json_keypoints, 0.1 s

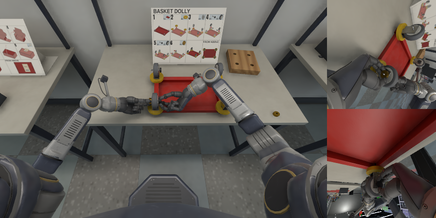R 477 8 85, -2 100 0, -41 -1 -91, 14, tips 8 30 123, 26 58 126, 4 60 125, -10 42 56, -22 42 51. L 472 71 85, 3 -100 -1, -49 -2 87, 17, tips 16 -30 124, 23 -64 126, 6 -59 124, -11 -43 56, -22 -42 51. Base. Head 0 57. Camera 103 1 598, 54 0 -84, 0 -100 0
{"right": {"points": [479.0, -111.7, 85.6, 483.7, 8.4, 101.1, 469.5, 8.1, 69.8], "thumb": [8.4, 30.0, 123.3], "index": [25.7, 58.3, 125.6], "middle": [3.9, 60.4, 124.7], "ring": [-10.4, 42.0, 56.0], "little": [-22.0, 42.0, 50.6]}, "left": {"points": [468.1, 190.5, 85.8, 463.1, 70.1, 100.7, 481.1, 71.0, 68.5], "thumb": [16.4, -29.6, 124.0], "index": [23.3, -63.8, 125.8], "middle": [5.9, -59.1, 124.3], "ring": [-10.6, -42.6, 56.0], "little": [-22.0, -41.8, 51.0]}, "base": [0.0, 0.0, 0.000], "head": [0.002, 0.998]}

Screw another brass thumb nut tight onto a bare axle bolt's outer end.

{"right": {"points": [477.7, -109.9, 85.4, 479.2, 10.1, 95.0, 470.7, 10.0, 76.8], "thumb": [11.4, 34.4, 122.3], "index": [24.7, 55.8, 124.6], "middle": [4.4, 58.4, 123.8], "ring": [-10.6, 42.2, 55.8], "little": [-21.5, 41.5, 50.9]}, "left": {"points": [469.5, 188.2, 87.3, 467.8, 68.1, 97.3, 479.2, 68.5, 77.3], "thumb": [17.1, -34.1, 123.0], "index": [22.2, -61.4, 125.3], "middle": [5.8, -58.1, 123.9], "ring": [-10.8, -42.8, 55.8], "little": [-21.5, -41.8, 50.9]}, "base": [0.0, -0.1, 0.000]}
